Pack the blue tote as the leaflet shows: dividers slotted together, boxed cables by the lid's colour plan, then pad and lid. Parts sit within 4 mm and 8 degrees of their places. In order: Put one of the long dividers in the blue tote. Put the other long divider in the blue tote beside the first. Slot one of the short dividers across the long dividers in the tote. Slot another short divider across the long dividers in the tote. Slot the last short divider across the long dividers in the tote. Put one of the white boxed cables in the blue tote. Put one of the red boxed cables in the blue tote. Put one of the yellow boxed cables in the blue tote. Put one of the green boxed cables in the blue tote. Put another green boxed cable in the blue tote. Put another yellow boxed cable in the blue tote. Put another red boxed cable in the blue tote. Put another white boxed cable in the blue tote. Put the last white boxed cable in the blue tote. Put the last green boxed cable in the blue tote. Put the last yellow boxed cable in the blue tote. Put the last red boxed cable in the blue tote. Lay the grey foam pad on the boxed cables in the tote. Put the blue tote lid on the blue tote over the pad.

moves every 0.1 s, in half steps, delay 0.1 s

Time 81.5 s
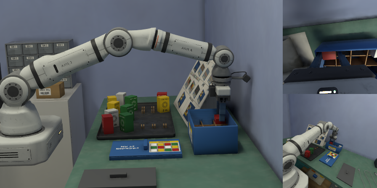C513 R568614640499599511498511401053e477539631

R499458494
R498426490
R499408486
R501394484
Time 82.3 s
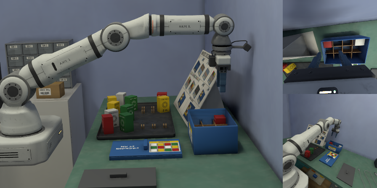C513 R567583637499599511498511401060e475533629

R447484560498522500500
R438506576498524500500
R436516580498526500500
R437524582498528500500
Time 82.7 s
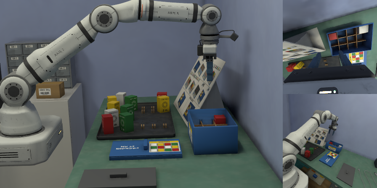C513 R557577648501600510483510402060e464516635

R439528582498528500500
R441528583498528500500
R444528587498528502500
R446530588498528502500
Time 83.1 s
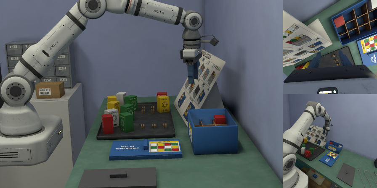C513 R544583666502600507463508408060e454505643

R450532589498530500500
R455532591498530500500
R457530592498530502500
R459532594498532502500
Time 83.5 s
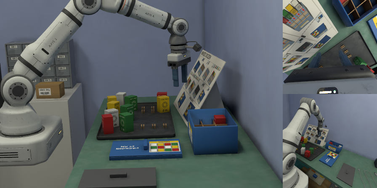C513 R533590685503600505443506418060e448503651

R461534593498532502500
R466534594498532502500
R470534598498532502500
R475534599498532500500
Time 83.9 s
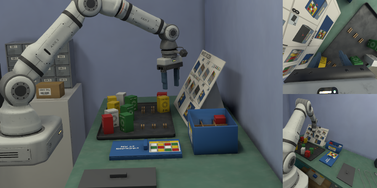C513 R524597705502600503425503434060e447506662

R479536598500532500500
R481532589500530502500
R484526575500526502500
R489518555500520502500
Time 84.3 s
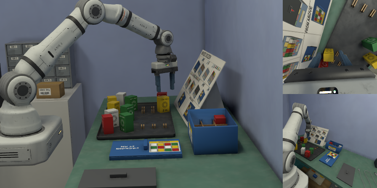C513 R519605728500600501411501455060e449516676

R493512536500512500500
R497506517500506500500
hold
hold
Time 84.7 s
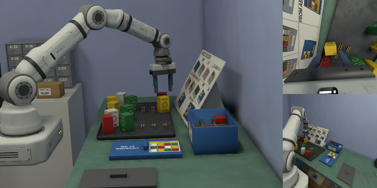C513 R518608734500600501407500463060e449518679

R500500500
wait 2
R497516496
R495532495
R497534495
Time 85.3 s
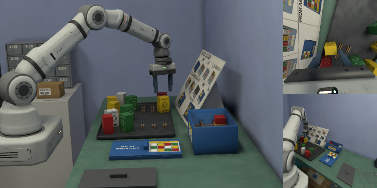C513 R517610734500600501407500463060e449519679

R498526498500500500460
R500514500500500500460
R500506500500500500460
R500500500500500500460
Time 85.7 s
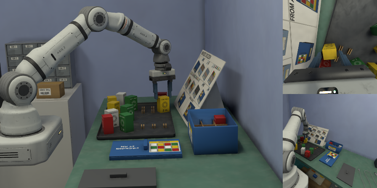C513 R517615733500600501407500463053e450520680

R500500498500500500460
R500500500500500500490
R500500500500500500490
R500500500500500500490
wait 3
R500478500
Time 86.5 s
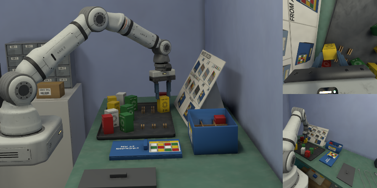C513 R517615733500600501407500463044e450520680

R500454500
R500420498
R500400490500496500500
R505402464500490500500
